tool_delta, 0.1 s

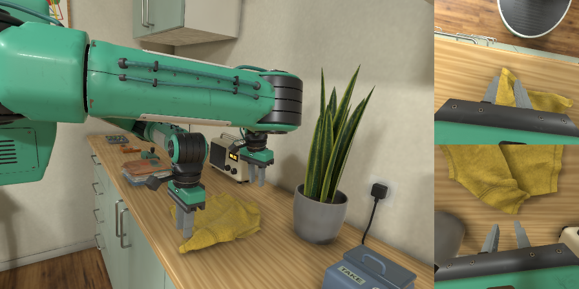R 165 332 835, 15 98 9, -65 2 76, 30. L -53 368 571, 0 100 0, -55 1 84, 30. Camera 436, 2 25 97, 100 -8 0

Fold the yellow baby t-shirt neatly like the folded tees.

R506495489500501502500 L498515478500501502501
